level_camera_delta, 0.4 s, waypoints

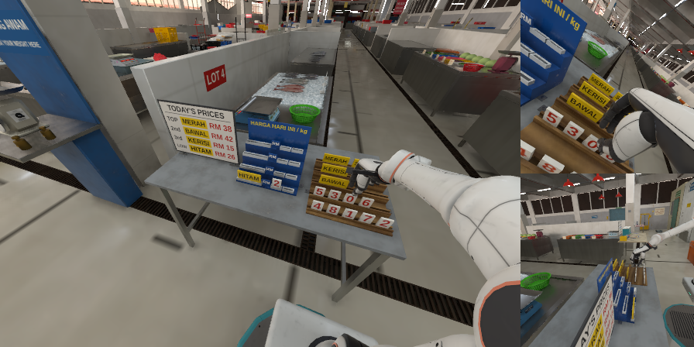R 394 521 495, 3 99 12, 32 -12 94, 19, tips 21 46 177, 33 87 178, 9 87 178, -14 57 94, -31 56 84. Base. Head 20 42. Camera 637, 0 67 75, 100 0 0

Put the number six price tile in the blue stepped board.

R561505480496500500501t500500500i500500500m500500500r500500500l500500500 B500500500 E499500
